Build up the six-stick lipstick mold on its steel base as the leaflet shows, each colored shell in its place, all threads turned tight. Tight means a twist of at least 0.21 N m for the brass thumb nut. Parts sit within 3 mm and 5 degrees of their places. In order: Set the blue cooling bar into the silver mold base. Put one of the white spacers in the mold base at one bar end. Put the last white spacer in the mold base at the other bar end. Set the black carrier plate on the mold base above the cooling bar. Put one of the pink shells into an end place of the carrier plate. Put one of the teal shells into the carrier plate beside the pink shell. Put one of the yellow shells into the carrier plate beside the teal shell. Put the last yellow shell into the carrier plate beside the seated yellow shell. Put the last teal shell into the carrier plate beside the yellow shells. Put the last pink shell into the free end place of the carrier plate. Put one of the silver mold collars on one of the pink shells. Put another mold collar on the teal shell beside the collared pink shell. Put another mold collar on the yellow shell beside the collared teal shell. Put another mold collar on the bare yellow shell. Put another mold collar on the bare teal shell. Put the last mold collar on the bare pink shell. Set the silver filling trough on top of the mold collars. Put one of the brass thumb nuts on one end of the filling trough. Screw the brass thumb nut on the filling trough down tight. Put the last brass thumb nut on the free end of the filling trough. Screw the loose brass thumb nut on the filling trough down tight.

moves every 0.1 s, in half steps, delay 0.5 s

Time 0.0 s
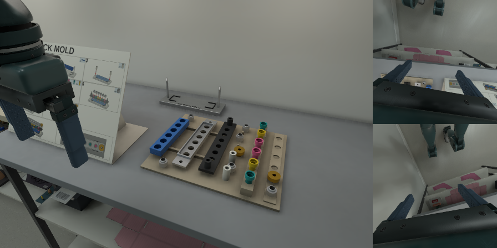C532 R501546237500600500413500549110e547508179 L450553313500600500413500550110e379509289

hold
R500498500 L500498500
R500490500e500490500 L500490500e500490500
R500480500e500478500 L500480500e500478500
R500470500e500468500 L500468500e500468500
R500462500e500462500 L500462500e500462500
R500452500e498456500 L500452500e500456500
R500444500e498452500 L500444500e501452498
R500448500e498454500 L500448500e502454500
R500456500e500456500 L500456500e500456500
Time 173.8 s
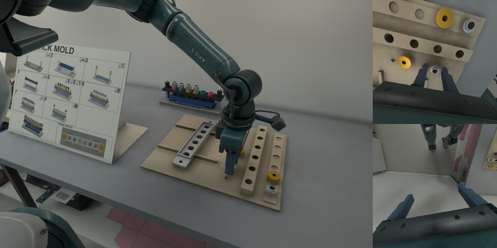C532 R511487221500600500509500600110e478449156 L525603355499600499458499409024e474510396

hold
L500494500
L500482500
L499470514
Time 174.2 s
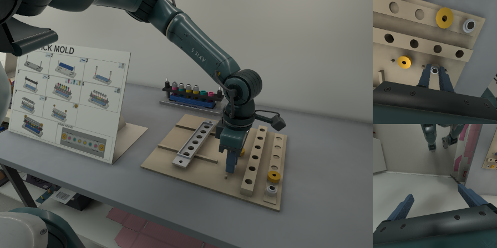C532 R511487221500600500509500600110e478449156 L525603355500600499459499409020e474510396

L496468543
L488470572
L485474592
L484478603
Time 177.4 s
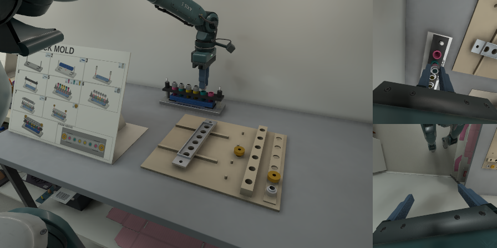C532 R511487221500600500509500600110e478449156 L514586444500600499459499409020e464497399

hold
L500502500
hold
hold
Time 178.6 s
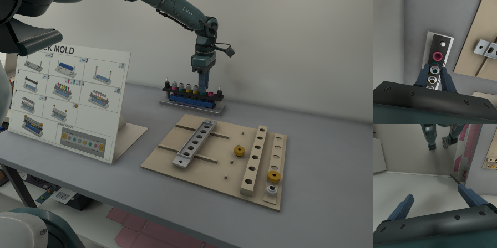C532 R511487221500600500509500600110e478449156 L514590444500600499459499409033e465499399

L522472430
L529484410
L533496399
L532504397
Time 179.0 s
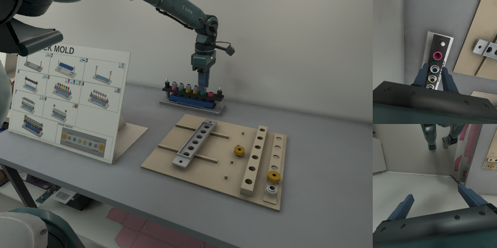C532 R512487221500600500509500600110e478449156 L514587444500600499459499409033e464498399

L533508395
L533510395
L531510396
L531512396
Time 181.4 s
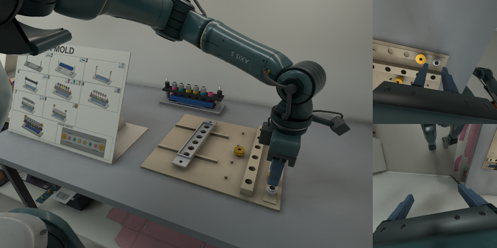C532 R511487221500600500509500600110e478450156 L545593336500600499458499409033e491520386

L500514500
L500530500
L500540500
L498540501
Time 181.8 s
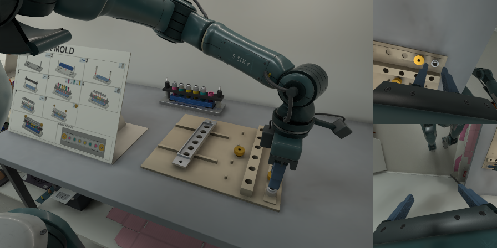C532 R511487221500600500509500600110e478450156 L545594336500600499459499409033e491520386

L498532501
L499522498
L500512500
hold
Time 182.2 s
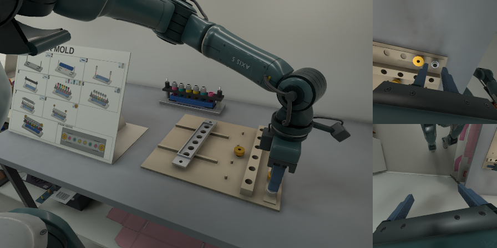C532 R511487221500600500509500600110e478450156 L545598336499600499459499409033e491522385

hold
hold
L500500500502500499476
hold
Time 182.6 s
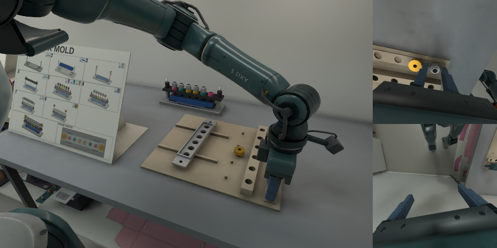C532 R511487221500600500509500600110e478450156 L544603336499600499459499409033e491524384

L502500499500500500500
hold
hold
L500500500
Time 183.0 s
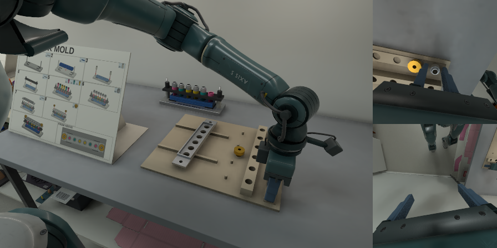C532 R511487221500600500509500600110e478450156 L544604336499600499459499409033e491524384

hold
hold
L500494500
L500482500
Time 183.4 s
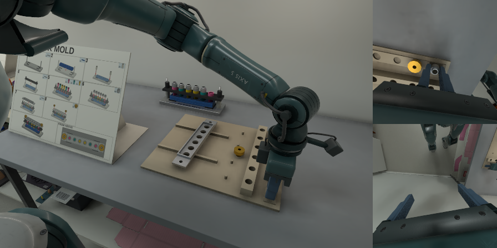C532 R511487221500600500509500600110e478450156 L544604336500600500459499409020e491524384

L495466512
L488452533
L479450559
L469458579
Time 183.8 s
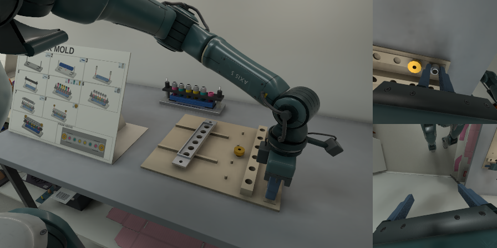C532 R511487221500600500509500600110e478450156 L545604336500600499459499409020e491524384

L464468594
L461472602
L461476602
L463478601
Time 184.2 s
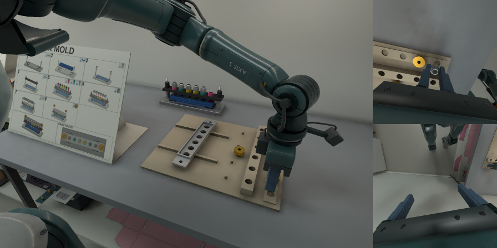C532 R512487221500600500509500600110e478450156 L544598339500600500459500409020e489520387

L465480605
L469482604
L472482605
L472482605
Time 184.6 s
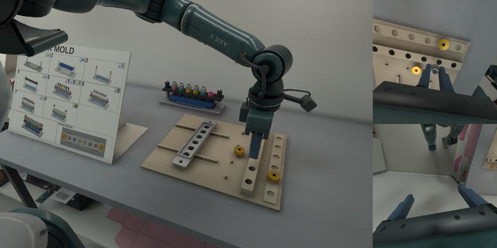C532 R511487221500600500509500600110e478450156 L536590360500600499459499409020e473506396

L477482607
L478482609
L482482607
L482480607
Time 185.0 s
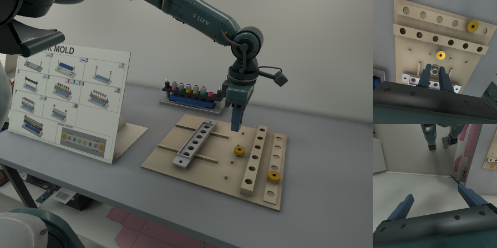C532 R511487221500600500509500600110e478450156 L530586379500600499459499409020e465498399

L484482608
L486486607
L487496600
L489508587
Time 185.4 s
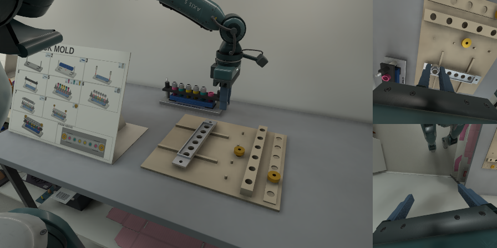C532 R511487221500600500509500600110e478450156 L526582401500600499459499409020e459491399

L492520570
L495532550
L497534529
L499530514
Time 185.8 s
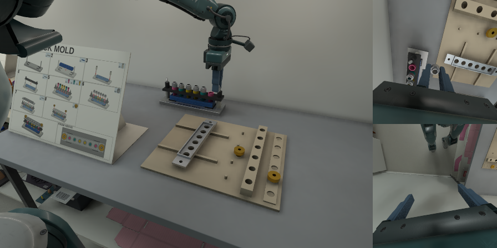C532 R511487221500600500509500600110e478450156 L523579424500600499459499409020e459491399

L498518505
L498508501
L499502498
hold
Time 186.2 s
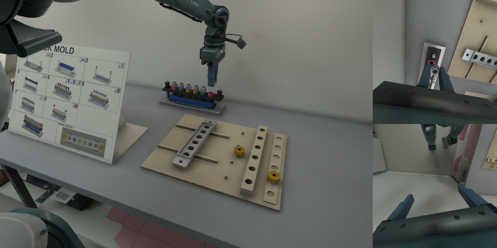C532 R511487221500600500509500600110e478450156 L521584440500600499459499409020e466499399

hold
hold
L500502500
L500506500
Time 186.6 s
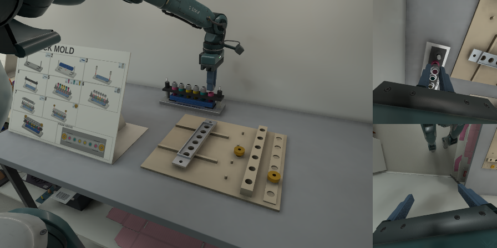C532 R511487221500600500509500600110e478450156 L521587441500600500459500409020e467501398

L500510500
L500510500
L500510500
L500512500
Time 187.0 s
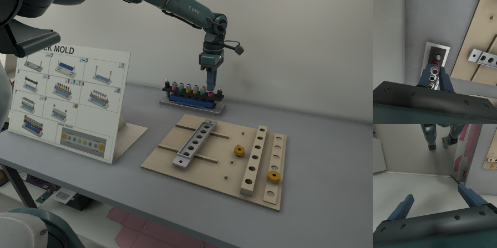C532 R511487221500600500509500600110e478450156 L521587441500600500459500409020e467501398

L500510500
L500506500
hold
hold
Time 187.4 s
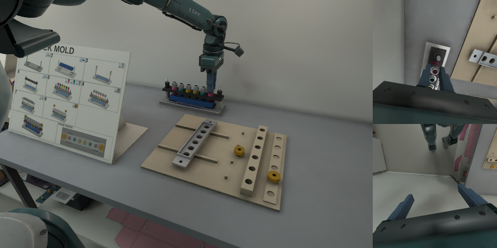C532 R511487221500600500509500600110e478450156 L521589440500600500459500409020e467502398

hold
L500500500500500500531
hold
hold
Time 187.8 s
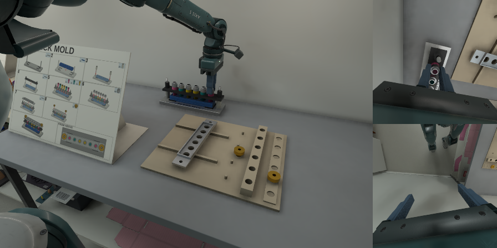C532 R511487221500600500509500600110e478450156 L521590441500600500459500409020e468502398

hold
hold
hold
L500490500
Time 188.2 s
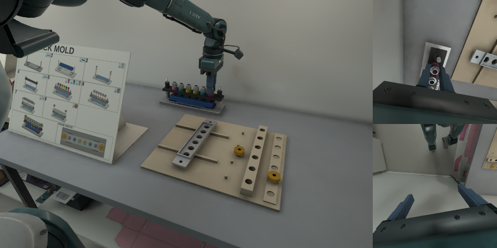C532 R511487221500600500509500600110e478450156 L521590441500600500459500409030e468502398

L500470500
L498458492500494500500
L494460476500482500500
L491472462500472500500
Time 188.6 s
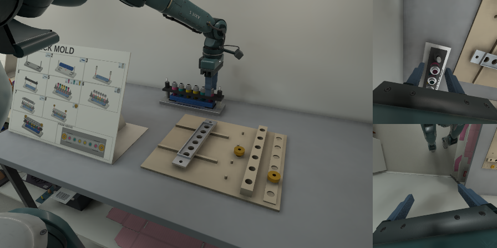C532 R511487221500600500509500600110e478450156 L521590441500600500459500409051e468502398

L489486454500464500500
L488498452498462501500
L487504450498462501500e473480501
L488506452500462500500
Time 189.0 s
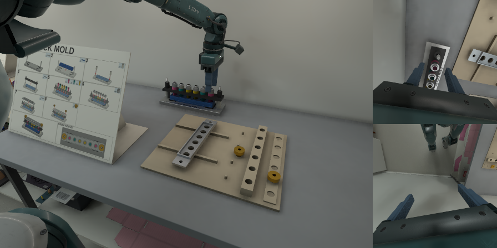C532 R511487221500600500509500600110e478450156 L520585440500600500460500408051e466499399

L488506452499462498500
L486508453500462500500
L488510452498462501500
L487510450498460501500
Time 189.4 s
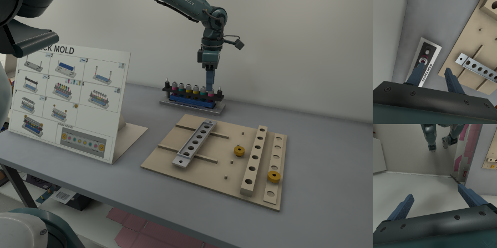C532 R511487221500600500509500600110e478450156 L518582431500600500482500402051e460492399

L487512450500460500500
L487512450500462500500
L488512452500462500500
L488512452500462500500
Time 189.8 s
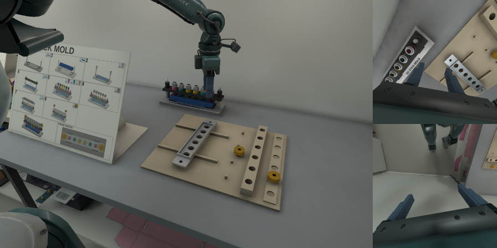C532 R511487221500600500509500600110e478450156 L515583421500600500509500400051e455488399

L488512452500462500500
L488512452500462500500
L488512452498462501500
L488514452498460501500
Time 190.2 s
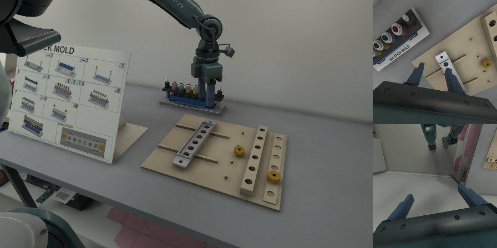C532 R511487221500600500509500600110e478450156 L512586410500600499539500408051e453485399

L488514452500462500500
L489514454500466500500
L490512460500468500500
L492514468500472500500
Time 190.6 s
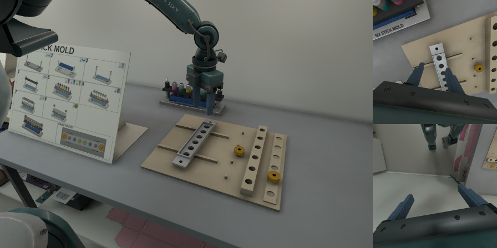C532 R511487221500600500509500600110e478450156 L510588401500600500560500420051e453483399

L494512471500478500500
L496512480500484500500
L497510486500490500500
L498508492500494500500
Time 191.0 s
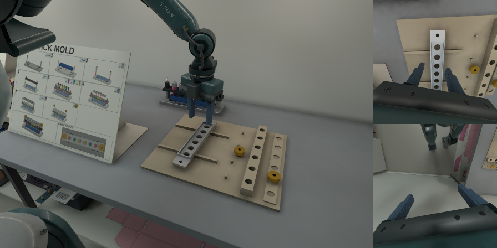C532 R511487221500600500509500600110e478450156 L507590391500600499579500439051e453483398

hold
hold
hold
hold
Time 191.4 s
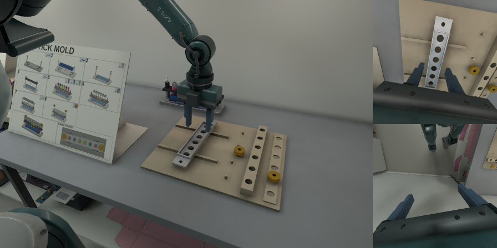C532 R511487221500600500509500600110e478450156 L506593385500600499588500453051e454484399

hold
L500514500
L501528502
L500538500
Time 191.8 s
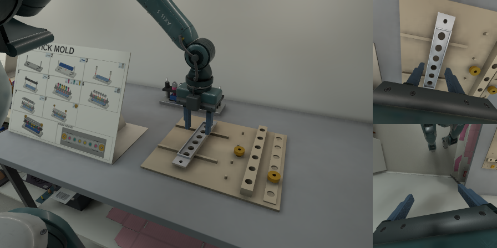C532 R511487221500600500509500600110e478450156 L506594384500600499589500455051e455485399

L500538500
L498532501
L500522500
hold
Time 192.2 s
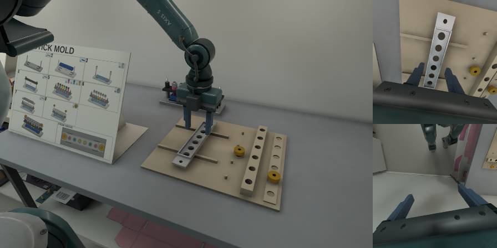C532 R511487221500600500509500600110e478450156 L506595384500600499589500455051e455486399

L500504500
hold
hold
L500500500500500500477
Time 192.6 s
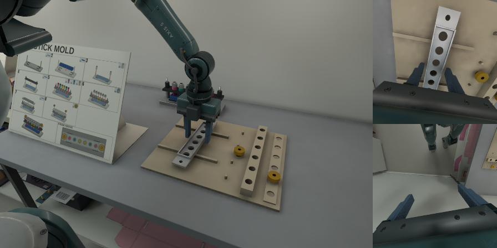C532 R511487221500600500509500600110e478450156 L505603384499600499589500455051e459491399

hold
hold
hold
hold
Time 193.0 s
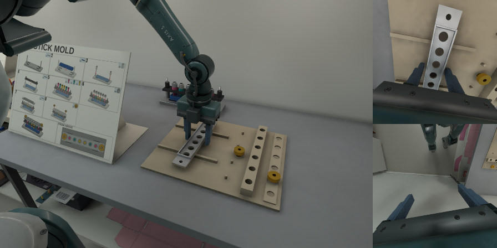C532 R511487221500600500509500600110e478450156 L506604384500600499589500455051e459491399

hold
L500498500
L500494500
L499486503
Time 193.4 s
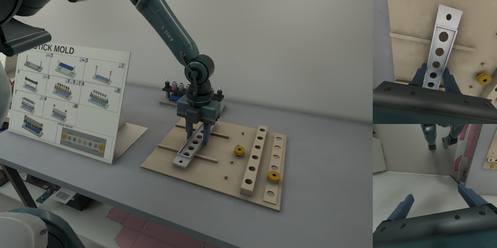C532 R511487221500600500509500600110e478450156 L506604384500600499589500455039e459491399

L499478512500508500500
L500470525500518500500
L499468541499528498500
L498468551499534498500
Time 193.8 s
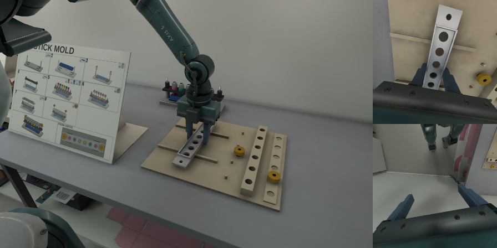C532 R511487221500600500509500600110e478450156 L506604384500600499589500455039e459491399

L499468557500538500500
L499468557500540500500e478486498
L498470556500540500500
L496472556500540500500
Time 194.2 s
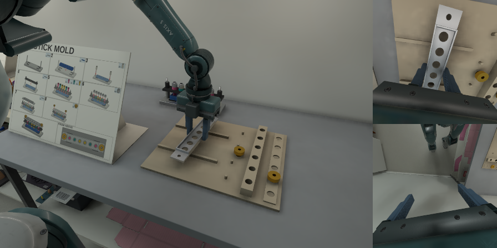C532 R511487221500600500509500600110e478450156 L505600387499600499586500450039e457488399

L498474556500540500500
L499472557502540499500
L499472557502538499500
L497474558500540500500
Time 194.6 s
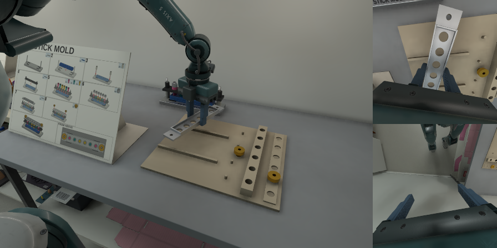C532 R511487221500600500509500600110e478450156 L505593398500600499570499429039e453484399

L497474558500540500500
L498474556500540500500
L498476556501540502500
L498476556500540500500
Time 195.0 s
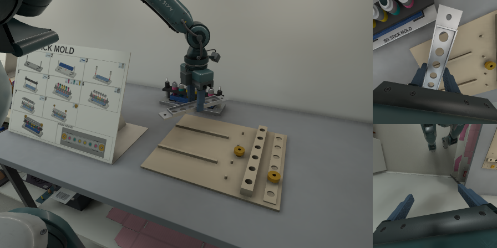C532 R512487221500600500509500600110e478450156 L505588410500600499548499412039e451482398

L498480556502540499500
L497482558502540499500
L498486556500538500500
L499488555500538500500
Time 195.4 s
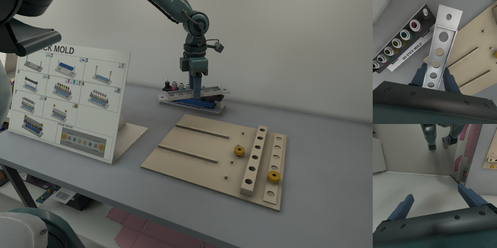C532 R511487221500600500509500600110e478450156 L505583422500600499521499402039e449482398

L498494548500534500500
L498500544500530500500
L498510535501526502500
L499518528503520501500
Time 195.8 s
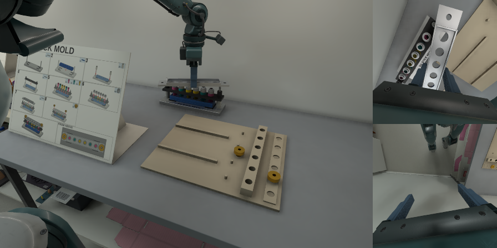C532 R511487221500600500509500600110e478450156 L504578435500600499489499401039e451485399

L499522519502512499500
L498520510500506500500
L499512503
hold
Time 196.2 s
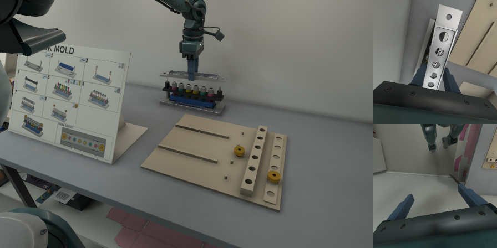C532 R511487221500600500509500600110e478450156 L504577444500600499469499405039e454488399

hold
hold
hold
hold
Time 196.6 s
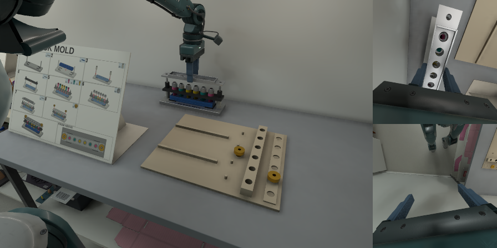C532 R511487221500600500509500600110e478450156 L504582448500600499459499409039e458493399

hold
L500500500
L500504500
L500506500
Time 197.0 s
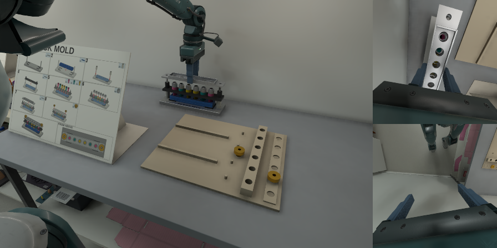C532 R511487221500600500509500600110e478450156 L504582448500600499459499409039e458493399

L500506500500502500500
L500504500
L500504500
L500506500
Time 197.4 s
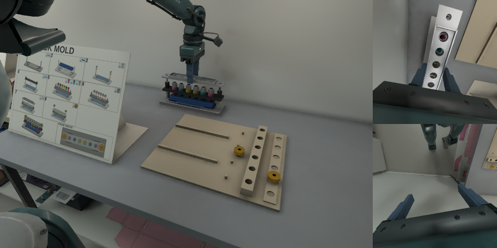C532 R511487221500600500509500600110e478450156 L504582448500600499459499409039e458493399

L500510500
L500512500
L500510500
L500510500
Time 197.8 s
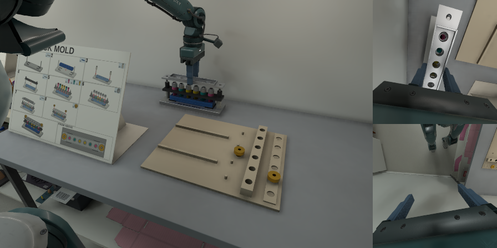C532 R511487221500600500509500600110e478449156 L504583448500600499458499409039e459493399

L500510500
L500508500
L500508500
hold
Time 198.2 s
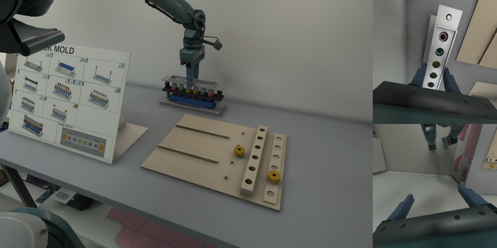C532 R511487221500600500509500600110e478450156 L504585448500600499458499409039e460494399

L500500500500500500500
L500500500499500498500
hold
hold
